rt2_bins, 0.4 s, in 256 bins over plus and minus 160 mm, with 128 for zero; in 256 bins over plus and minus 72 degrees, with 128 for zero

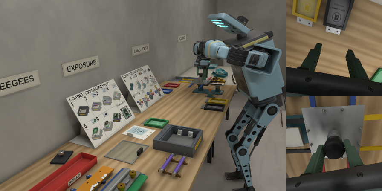R 334 -189 154, 0 0 -100, 96 -29 0, 41. L 380 200 225, 0 0 -100, 37 93 0, 52. Base. Camera 709 1733 609, 7 -95 -31, -100 -5 -6

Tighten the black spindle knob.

0 129 128 129 128 127 46 177 128 128 128 128 128 128 134 128 128 128
